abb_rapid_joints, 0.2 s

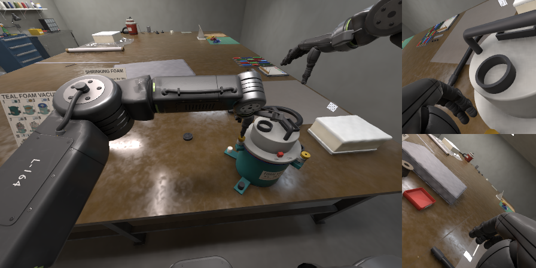R joints 142 69 -115 97 97 -62 17, 548 -347 422, 25 6 -97, 95 20 26, 81, tips 13 -10 103, 18 89 104, 3 90 105, -11 90 102, -24 88 86. L joints 106 -5 -92 84 73 -71 65, 477 -199 255, 0 0 -100, -86 50 0, 36, tips 13 -15 105, 20 -63 105, 6 -64 105, -8 -34 55, -18 -33 50. Torso joints 751. Base. Head -6 43. Camera 137 -12 567, 73 -7 -68, -10 -99 0
T_ROB_R: MoveAbsJ [142.3,68.8,-114.9,96.9,96.6,-61.8,17.0], vmax, fine, tool0;
T_ROB_R: g_MoveTo 80.6;
T_ROB_R: Set_thumb [12.6,-10.3,103.3];
T_ROB_R: Set_index [17.7,89.0,104.3];
T_ROB_R: Set_middle [3.3,89.5,105.2];
T_ROB_R: Set_ring [-10.5,89.9,102.2];
T_ROB_R: Set_little [-23.7,87.9,85.7];
T_ROB_L: MoveAbsJ [105.6,-5.1,-91.6,84.1,72.6,-70.6,65.0], vmax, fine, tool0;
T_ROB_L: g_MoveTo 36.1;
T_ROB_L: Set_thumb [12.6,-14.7,104.8];
T_ROB_L: Set_index [20.1,-63.2,105.5];
T_ROB_L: Set_middle [5.5,-63.7,105.5];
T_ROB_L: Set_ring [-8.0,-33.9,55.1];
T_ROB_L: Set_little [-17.6,-32.5,50.1];
Set_torso [751.3];
Set_base [0.0,0.0,0.0];
Set_head [-5.8,43.0];

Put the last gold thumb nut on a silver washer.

T_ROB_R: MoveAbsJ [142.3,68.8,-114.9,97.2,96.4,-61.7,17.3], vmax, fine, tool0;
T_ROB_R: Set_thumb [12.5,-10.3,103.3];
T_ROB_R: Set_middle [3.3,89.5,105.3];
T_ROB_R: Set_ring [-10.6,89.9,102.2];
T_ROB_L: MoveAbsJ [110.0,2.1,-92.2,90.0,76.7,-69.9,64.1], vmax, fine, tool0;
T_ROB_L: g_MoveTo 36.0;
T_ROB_L: Set_thumb [12.6,-14.8,104.8];
T_ROB_L: Set_index [19.9,-63.1,105.5];
T_ROB_L: Set_middle [5.5,-64.0,105.4];
T_ROB_L: Set_ring [-8.0,-33.9,55.7];
T_ROB_L: Set_little [-17.5,-32.6,50.3];
Set_torso [752.4];
Set_base [0.0,0.2,0.0];
